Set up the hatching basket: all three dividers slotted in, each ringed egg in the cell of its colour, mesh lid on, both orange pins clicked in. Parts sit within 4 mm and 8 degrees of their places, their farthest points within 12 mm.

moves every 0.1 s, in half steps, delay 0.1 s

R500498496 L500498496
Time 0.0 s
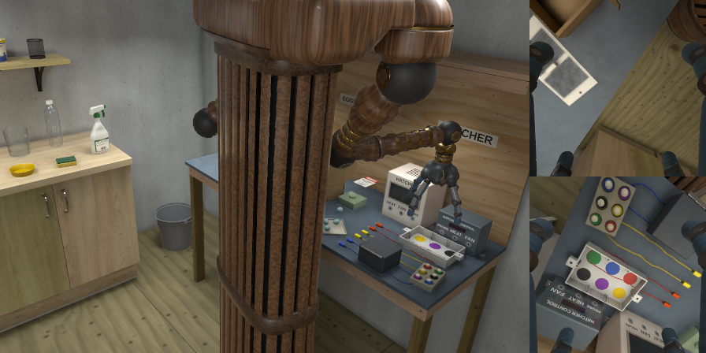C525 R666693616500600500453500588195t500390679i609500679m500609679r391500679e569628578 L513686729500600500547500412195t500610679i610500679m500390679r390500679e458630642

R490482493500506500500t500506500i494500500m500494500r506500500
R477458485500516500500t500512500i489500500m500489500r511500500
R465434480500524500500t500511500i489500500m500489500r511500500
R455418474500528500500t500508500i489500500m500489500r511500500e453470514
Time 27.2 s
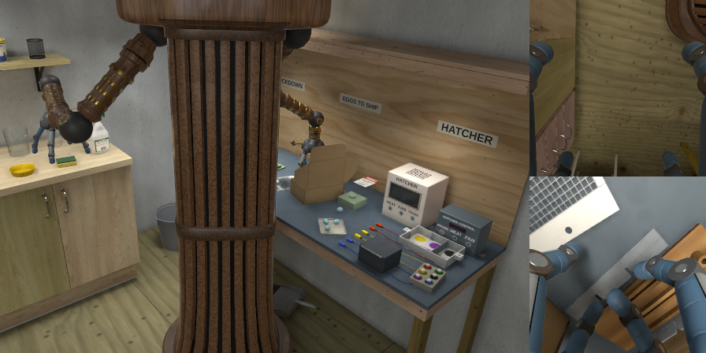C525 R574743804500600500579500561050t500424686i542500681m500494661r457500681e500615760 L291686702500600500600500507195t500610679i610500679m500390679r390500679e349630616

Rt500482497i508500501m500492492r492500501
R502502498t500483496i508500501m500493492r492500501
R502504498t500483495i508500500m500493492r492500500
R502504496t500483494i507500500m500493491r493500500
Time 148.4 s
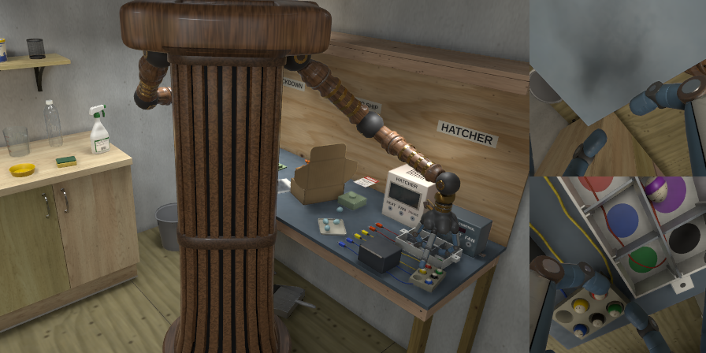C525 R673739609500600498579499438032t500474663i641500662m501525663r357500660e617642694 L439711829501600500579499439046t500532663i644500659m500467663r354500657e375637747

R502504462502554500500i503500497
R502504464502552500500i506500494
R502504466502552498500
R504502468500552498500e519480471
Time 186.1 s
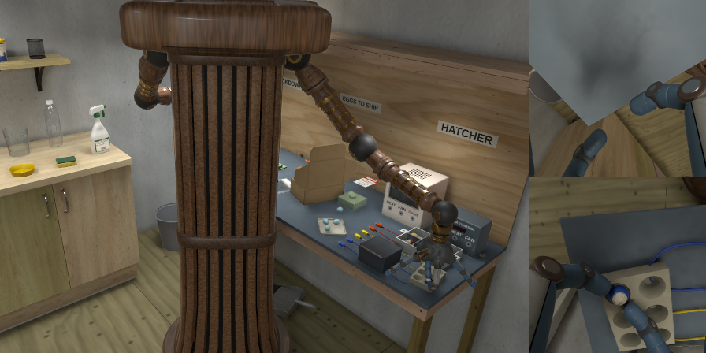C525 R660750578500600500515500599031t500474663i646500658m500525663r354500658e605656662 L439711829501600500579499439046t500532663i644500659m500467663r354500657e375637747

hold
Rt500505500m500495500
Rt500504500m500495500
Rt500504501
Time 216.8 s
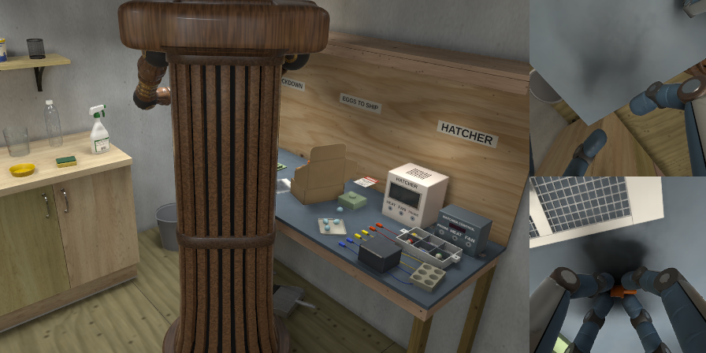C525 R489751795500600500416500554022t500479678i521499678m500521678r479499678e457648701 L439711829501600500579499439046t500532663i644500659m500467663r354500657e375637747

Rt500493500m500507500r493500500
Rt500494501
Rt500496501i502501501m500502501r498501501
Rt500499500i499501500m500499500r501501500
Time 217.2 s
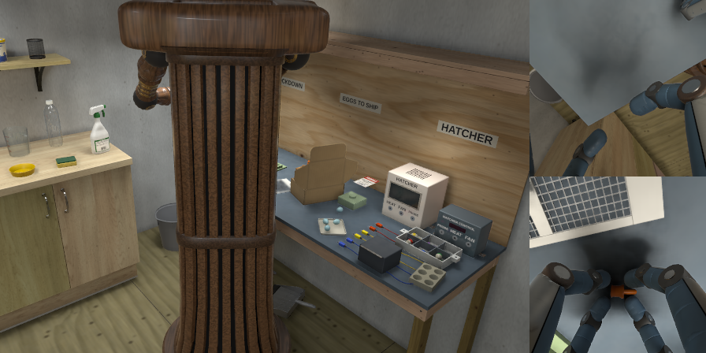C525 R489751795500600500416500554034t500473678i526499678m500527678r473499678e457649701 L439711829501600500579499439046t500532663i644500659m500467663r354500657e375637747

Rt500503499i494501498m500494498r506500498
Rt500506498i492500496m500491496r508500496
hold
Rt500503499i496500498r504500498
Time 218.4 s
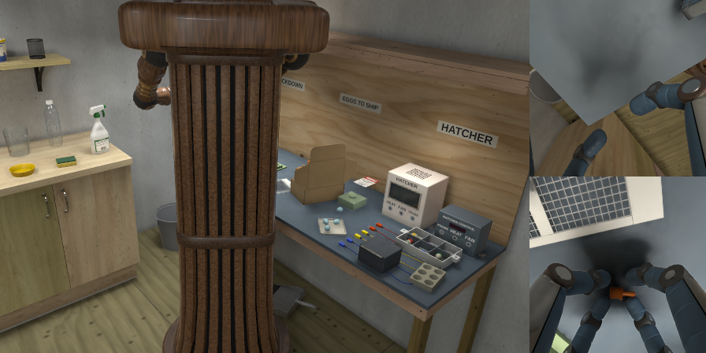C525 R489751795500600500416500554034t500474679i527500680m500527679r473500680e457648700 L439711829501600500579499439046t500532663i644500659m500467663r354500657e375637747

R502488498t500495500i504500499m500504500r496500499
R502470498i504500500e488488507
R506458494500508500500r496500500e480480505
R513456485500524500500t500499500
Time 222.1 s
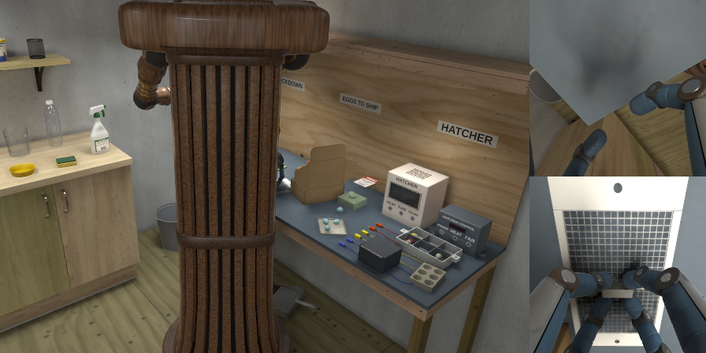C525 R519749768501600500535500594025t500478679i522500679m500523679r477500679e446632708 L439711829501600500579499439046t500532663i644500659m500467663r354500657e375637747

Rt500504497i494500496m500494496r505500497
Rt500510495i487501492m500486492r512500493
Rt500515492i480501488m500480488r518500488
Ri481501489m501480489r519499489
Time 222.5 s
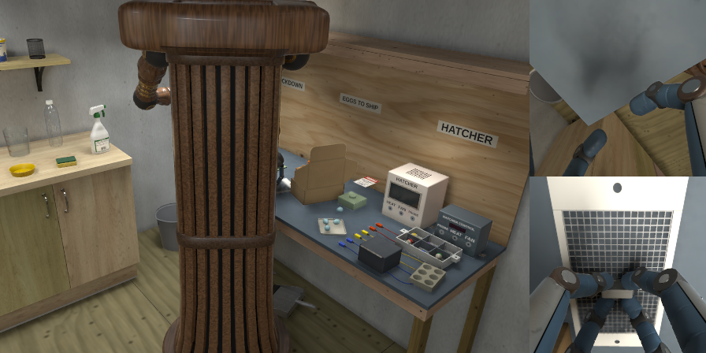C525 R519749768501600500534500594021t500480678i520499678m499520678r480501678e446633708 L439711829501600500579499439046t500532663i644500659m500467663r354500657e375637747

Rm503482490r518497490
Ri483503491r517496490
hold
Ri484504491r517495491
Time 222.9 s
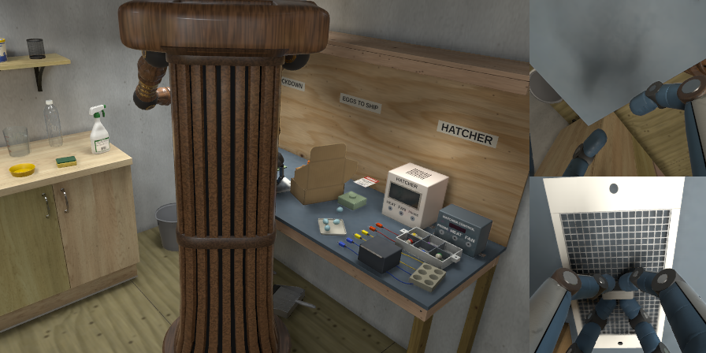C525 R519749768501600500534500594017t500482678i517498677m498518677r481502677e446633708 L439711829501600500579499439046t500532663i644500659m500467663r354500657e375637747

hold
R502486498
R504464498i484505491m504483491r517494490
R512438503500502502500
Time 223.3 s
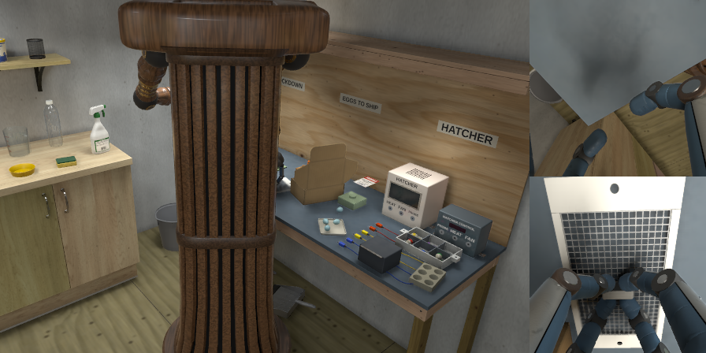C525 R519748768501600500535500594017t500482678i517498677m498518677r481502677e446632708 L439711829501600500579499439046t500532663i644500659m500467663r354500657e375637747

R527420513
R549412522i484506491m505483490r517493490
R568414533498502500500e521484567
R582420538498506500500e534488582
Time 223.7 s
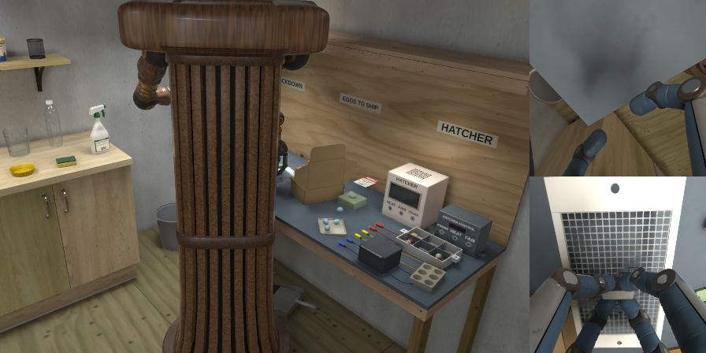C525 R524732771500600500535500594017t500482678i517498677m498518678r481502677e445628712 L439711829501600500579499439046t500532663i644500659m500467663r354500657e375637747

R590424538500508500500r517492490e544492586
R596428533500510500500e550494586
R598430529500514500500e559490589
R603432523500522500500e565486589
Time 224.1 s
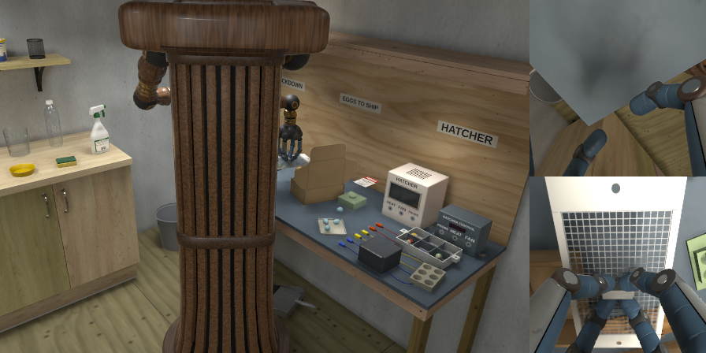C525 R542715779500600500541500591017t500482678i517498677m498518678r481501677e453625730 L439711830501600500579499439046t500532663i644500659m500467663r354500657e375637747

R609436517500528500500i484507490m506483490r517491489e571482591
R611440508500534500500e577480588
R612446500500540500500e580478582
R614450490500542498500e584476576
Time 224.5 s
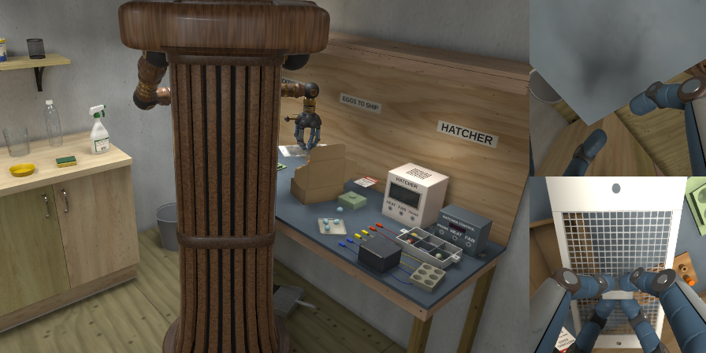C525 R565701784499600499558501581017t500481678i517498677m498518678r481501677e468621750 L439711829501600500579499439046t500532663i644500659m500467663r354500657e375637746

R613456480500546498500t499512493i484508491m507483490r517490490e588476570
R613462472502548498500e593476563
R612468464502550498500e599478557
R612472456500548500500e605482551
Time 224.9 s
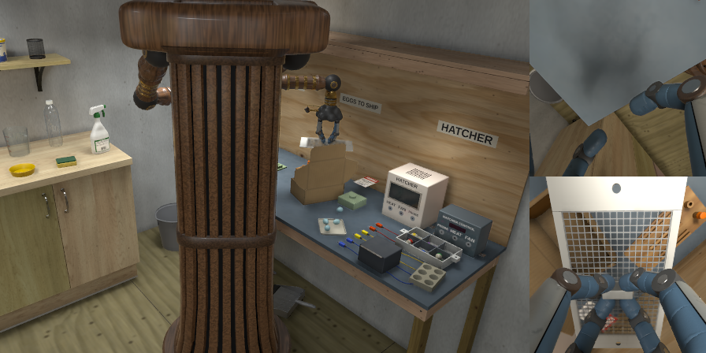C525 R590691781499600499582501557017t500481678i517498677m499518677r481501677e488616766 L439711829501600500579499439046t500532663i644500659m500467663r354500657e375637746

R608478451500546500500t499512493i484509490m508483490r517489489e604486541
R605484443500544498500e604490531
R605488433500544498500e605492525
R600490425500542498500e607496517
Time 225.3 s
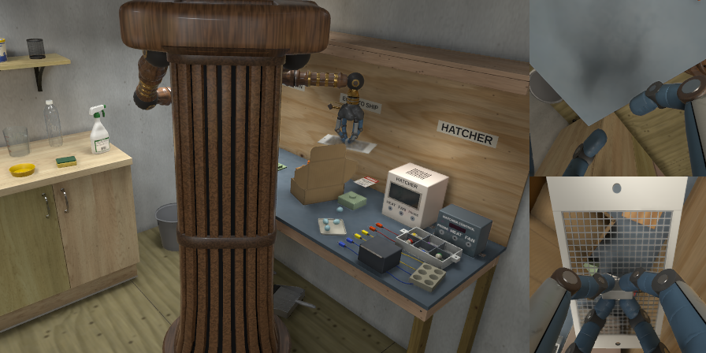C525 R614687771499600500597501524017t500481678i517498677m499518677r481501677e512612776 L439711830501600500579499439046t500532663i644500659m500467663r354500657e375637746

R592490417500536498500e603498509
R582492410500530498500e598500501
R573494404500526498500t499512493i484510491m509483490r517489490e592504495
R561494395500522498500e586508490
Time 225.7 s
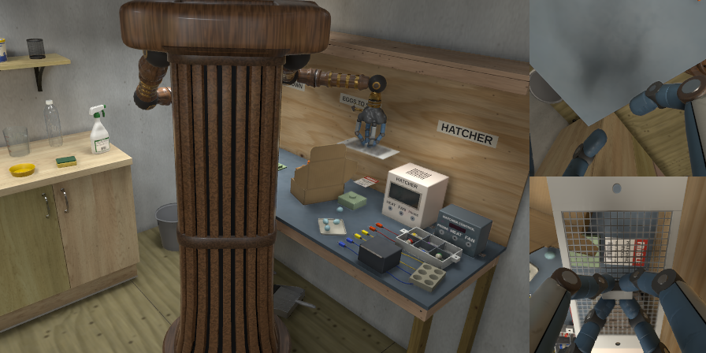C525 R635685753499600500600501496017t500481678i517498677m499518677r481501677e536611778 L439711829501600500579499439046t500532663i644500659m500467663r354500657e375637746

R548494387500516498500e579510486
R536492382500510498500e573514482
R524492379500506500500e569520477
R514492379t499513493i484511490m510483490e565522473
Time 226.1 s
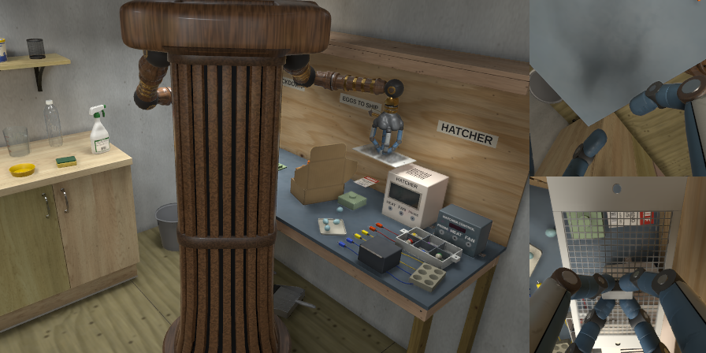C525 R647684730499600500599501483017t500481678i518499677m499518678r481501677e555613775 L439711829501600500579499439046t500532663i644500659m500467663r354500657e375637746

R510494377498498498500e563522469
R504498378498494498500e562524465
R500500374500494500500e564528461
R500506374500494500500e568530453
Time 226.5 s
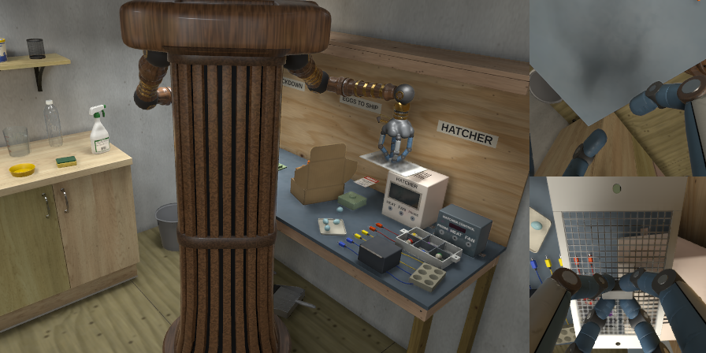C525 R650684703499600500599501484017t500481678i518499677m499518678r481501677e571618768 L439711829501600500579499439046t500532663i644500659m500467663r354500657e375637746

R502512374498492500500e567534445
R506522378498492500500t499513493m511483490e563536441
R510532383t499513493e561536435
R519548393t499513493i484512490e555534433
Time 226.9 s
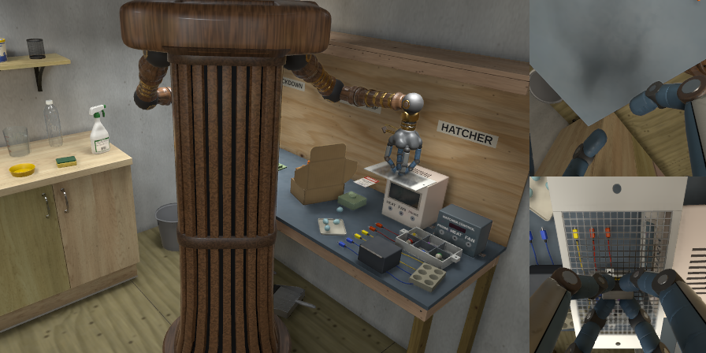C525 R651687676499600500599501490017t500481678i518499677m499518678r481501677e587625756 L439711829501600500579499439046t500532663i644500659m500467663r354500657e375637747

R529564404t499513493e549534431
R538576416t499513493m512483490e543532434
R546584428500504498500t499513493e539528434
R553586435500506498500t499513493e537524434
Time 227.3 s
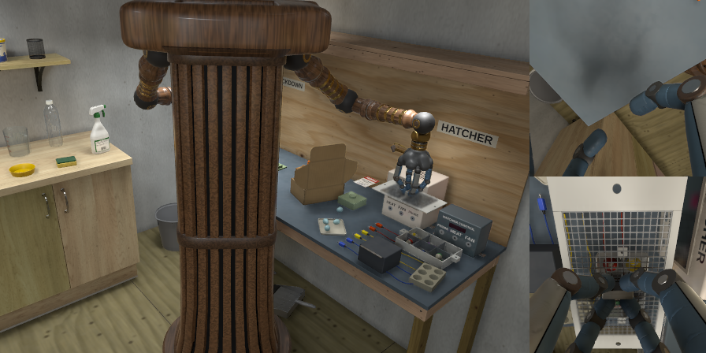C525 R658700655498600500600502490017t500481678i518499677m499518678r481501677e600632740 L439711829501600500579499439046t500532663i644500659m500467663r354500657e375637747

R557586441498506498500t499513493e535520434
R559584445t499513493e533520432
R558582449t499513493e529518430
R546574458t499513493e521516439
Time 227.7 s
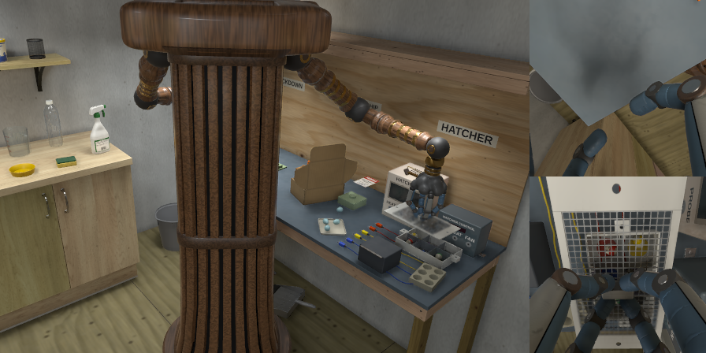C525 R670720642497600500599503487017t500482678i518499677m499518678r481501677e609637723 L439711829501600500579499439046t500532663i644500659m500467663r354500657e375637747

R529566475t499513493e508516458
R515546489t498513493
R506518498t498513493
Rt498513493
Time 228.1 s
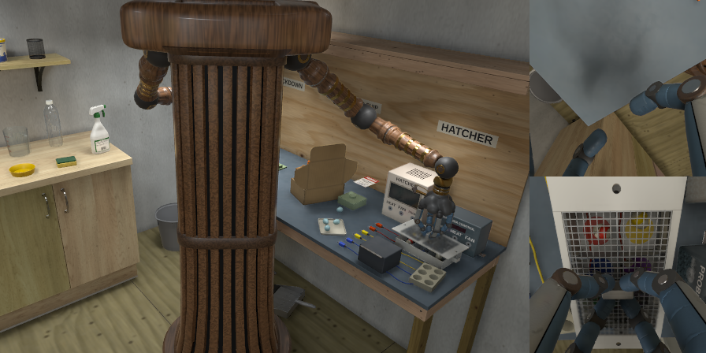C525 R677734635497600500599503487017t500482678i518499677m499518678r481501677e613640712 L439711829501600500579499439046t500532663i644500659m500467663r354500657e375637747

Rt498513493
Rt498513493
Rt498513493
Rt498513493
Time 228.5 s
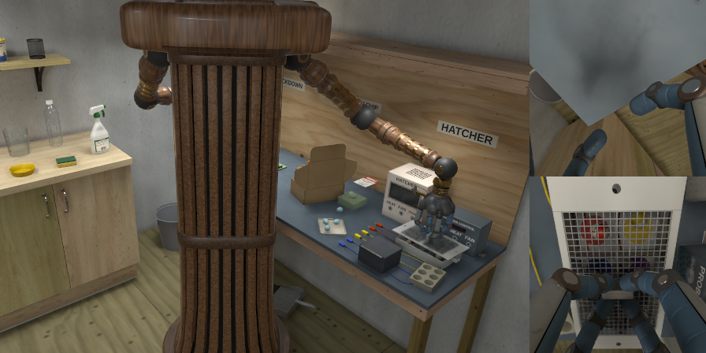C525 R677735636499600499599501487017t500482678i518499677m499518678r481501677e612640712 L439711830501600500579499439046t500532663i644500659m500467663r354500657e375637747

R496498498t498513493
Rt498513493
Rt498513493
Rt498513493
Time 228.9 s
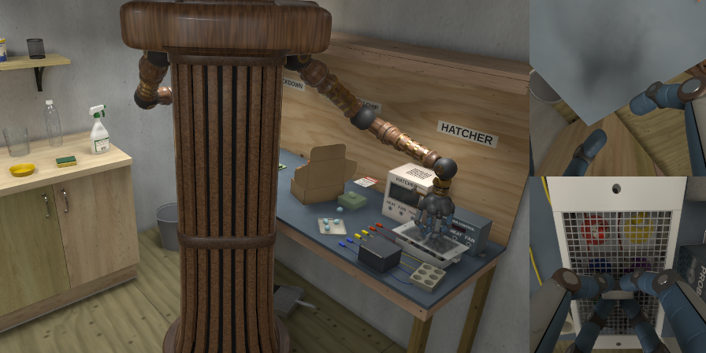C525 R677735636499600499599501487017t500482678i518499677m499518678r481501677e612641712 L439711829501600500579499439046t500532663i644500659m500467663r354500657e375637747

Rt498513493
Rt498513493
R498506498502498500500t498513493
R498514498502496500500t498513493
R498516498t498513493
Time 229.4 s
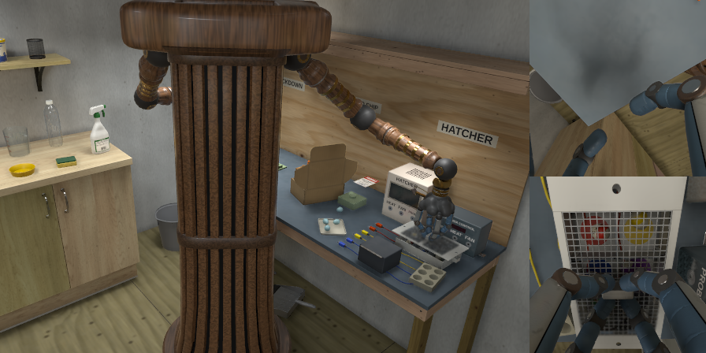C525 R677736636498600500599502488017t500482678i518499677m499518678r481501677e612641712 L439711829501600500579499439046t500532663i644500659m500467663r354500657e375637747

R500514498502498500500t498513493
R500512498t498513493
R498508498500500500500t498513493
R498502498t498513493
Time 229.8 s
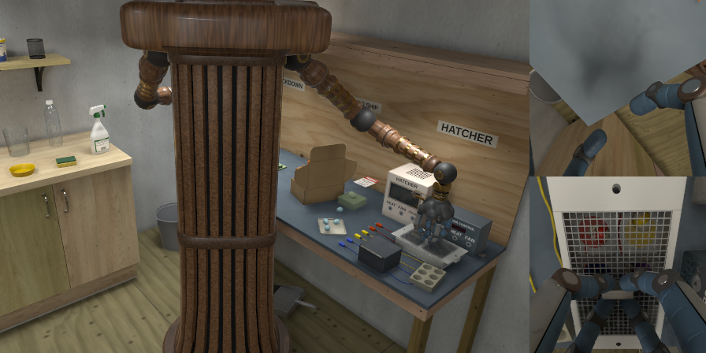C525 R677739636498600501599502489017t500482678i518499677m499518678r481501677e612642710 L439711829501600500579499439046t500532663i644500659m500467663r354500657e375637747

Rt498513493
Rt498513493
Rt498513493
Rt499510494i488504493m504487493r513496493
Rt500503498i496503498m503495498r504497498
Rt500499500i501500500m500501500r499500500
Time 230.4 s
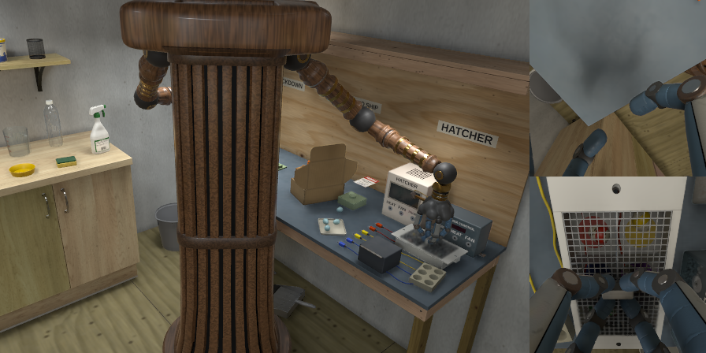C525 R677739636498600500599502489017t500482678i518499677m499518678r481501677e612642710 L439711829501600500579499439046t500532663i644500659m500467663r354500657e375637747

Rt500499500i501501500r499499500
Rt500498500i502501500m501502500r498499500
Rt500498500i503501500m501502500r498499500
Rt500494500i507502500m502507500r494499500
Rt500486500i515502500m502514500r486498500
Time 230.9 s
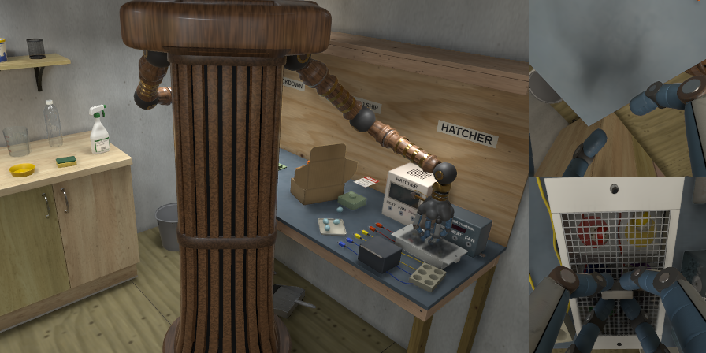C525 R677739636498600500599502489023t500479678i520498677m498521678r478502678e612642710 L439711829501600500579499439046t500532663i644500659m500467663r354500657e375637747

Ri513501501m501513501r487498501
Rr492499501
Rt500498501m500503501
hold
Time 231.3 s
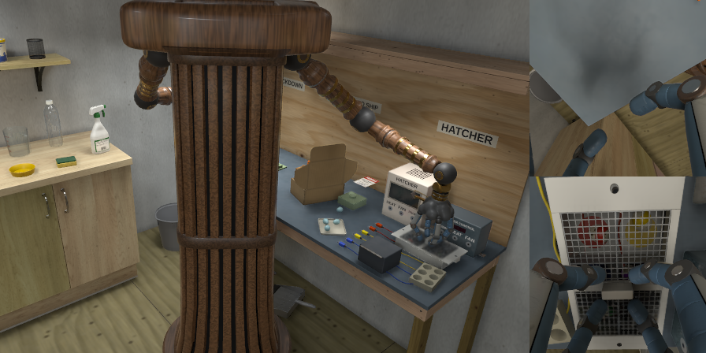C525 R677740636498600500599502489049t500465678i534499678m500534678r466500678e612642710 L439711829501600500579499439046t500532663i644500659m500467663r354500657e375637747

hold
hold
R496468500t500503500i499501501m500497500r501500501
R494438506t500506500i496501501m500495500r504500501e503480530
R483422525m500495500e497474552
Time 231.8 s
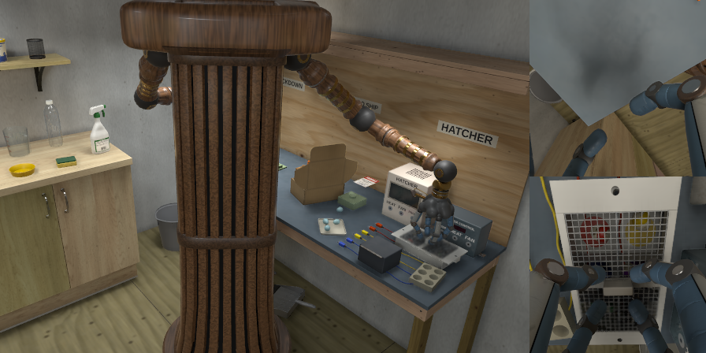C525 R677735636498600500599502489047t500467679i534500679m500533679r466500679e612642711 L439711829501600500579499439046t500532663i644500659m500467663r354500657e375637747

R470418548t500506500i494500500m500495500r506500500e481478569
R459420566t500501499i498500499m500499499r502500499e466480582
R454424578t500505498i493500497m500493497r507500497e456480588
R450430585t500501500i497500500m500498500r503500500e450480589
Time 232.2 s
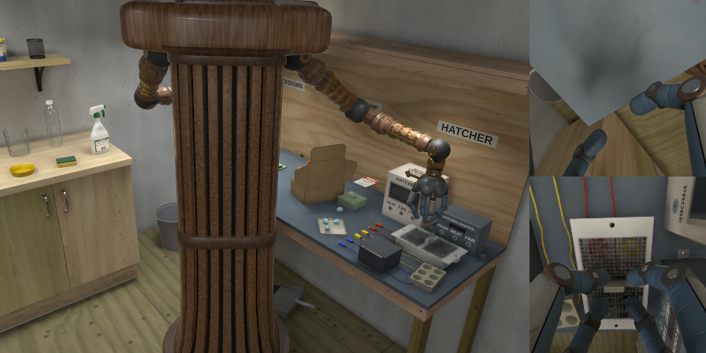C525 R671718648499600500599501489036t500472678i529500679m500528678r471500679e608637725 L439711830501600500579499439046t500532663i644500659m500467663r354500657e375637747

R450434589t500503499i495500498m500496499r505500498e446476587
R450436591t500507497i489500495m500490496r511500495e440474583
R451440593t500499501i501500501m500501501r499500501e436472581
R451444595t500501500i499500500m500498500r501500500e432470578
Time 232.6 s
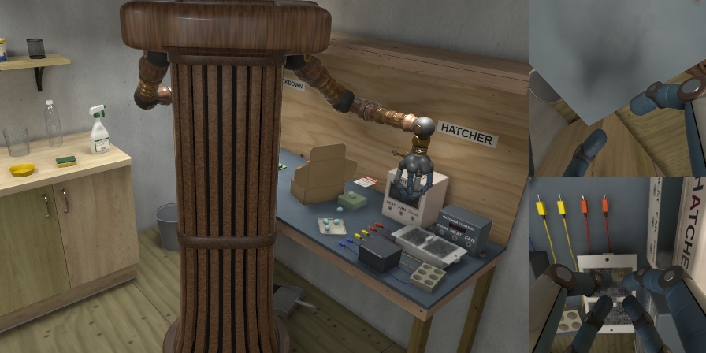C525 R660704667500600500599500489023t500478676i520500675m500521676r480500675e596632744 L439711830500600500579499439046t500532663i644500659m500467663r354500657e375637747

R449446597t500496502i506500503m500506503r494500503e426468576
R451450599e419466572
R453454602r497500502e415464568
R453460602500502502500e411464563
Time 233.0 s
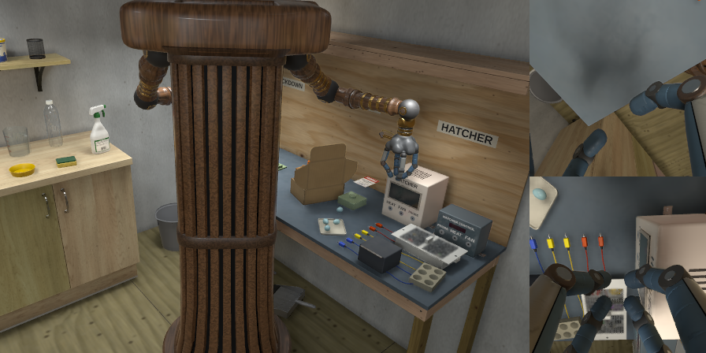C525 R650693689499600500599501489031t500475678i525500678m500525678r475500678e579626760 L439711830500600500579499439046t500532663i644500659m500467663r354500657e375637747

R455466604e409464555
R455472606e404466549
R455478608e402466543
R455486608e402468535
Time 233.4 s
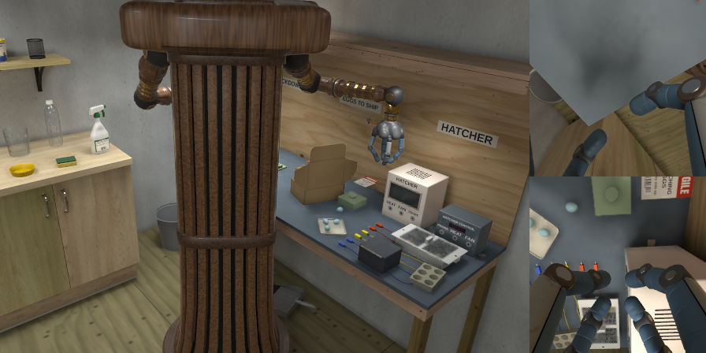C525 R640686712499600500599501488032t500474679i526500678m500526679r474500679e559618772 L439711829500600500579499439046t500532663i644500659m500467663r354500657e375637747

R457492610502498500500e403470527
R457500610e407472521
R457506610e411476514
R455510610e414480508
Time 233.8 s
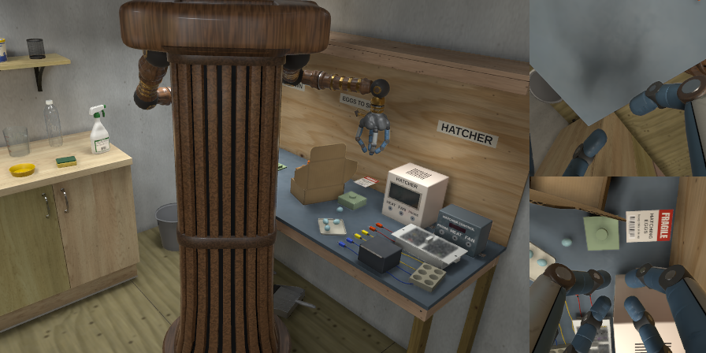C525 R630685737499600500599501489032t500474679i526500678m500526679r474500679e539612778 L439711829501600500579499439046t500532663i644500659m500467663r354500657e375637747

R453516608e418484504
R451524605e424488500
R449528605e430490496
R447534601e433494491
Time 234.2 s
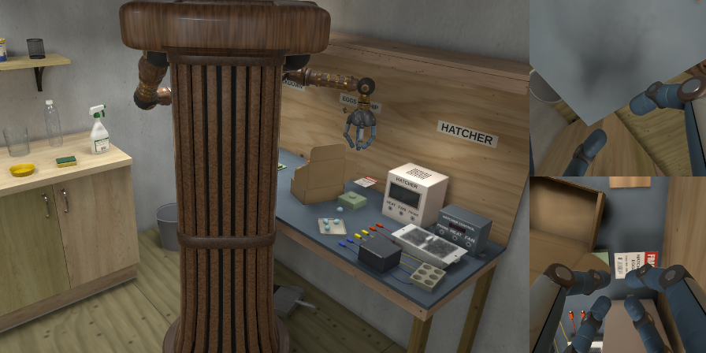C525 R620690761499600500599501489032t500474679i526500678m500526679r474500679e521609779 L439711829501600500579499439046t500532663i644500659m500467663r354500657e375637747

R447538597502498500500e441496491
R445542593e447502489
R442544591e451502488
R440544589
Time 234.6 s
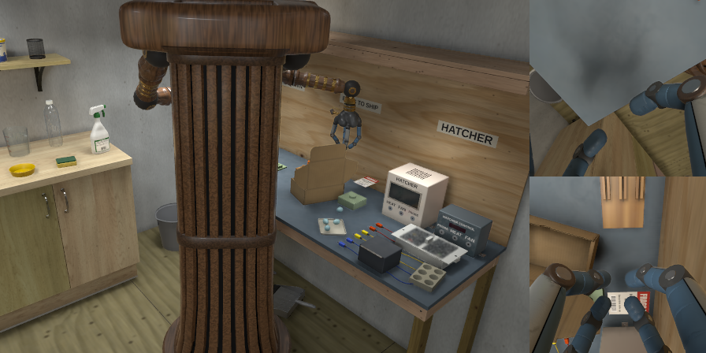C525 R608699783499600500599501489032t500474679i526500678m500526679r474500679e509608777 L439711829501600500579499439046t500532663i644500659m500467663r354500657e375637747

R440546589
R440550589
R438550589e479510489
R440548589e488508493
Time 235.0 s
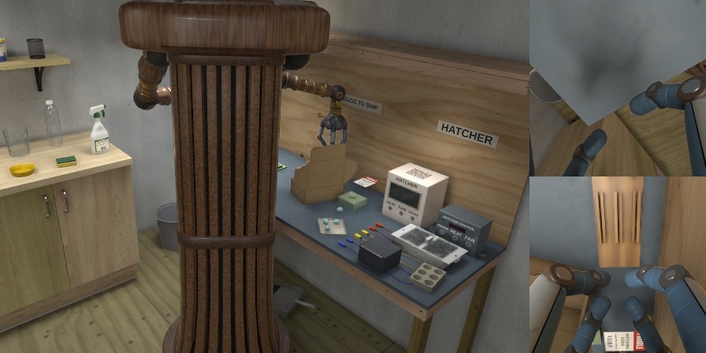C525 R595710803499600500599501489032t500474679i526500678m500526679r474500679e501610774 L439711829501600500579499439046t500532663i644500659m500467663r354500657e375637746

R442548589502500498500e496512494
R442552585e504518494
R444554583e514522495
R448558579e526528497
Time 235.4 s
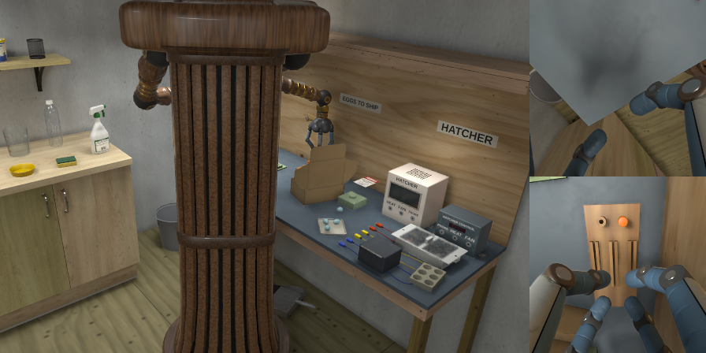C525 R582722822500600499599500489032t500474679i526500678m500526679r474500679e499612772 L439711829501600500579499439046t500532663i644500659m500467663r354500657e375637746

R455562570e534530498
R470560548
R485552525
R496528508
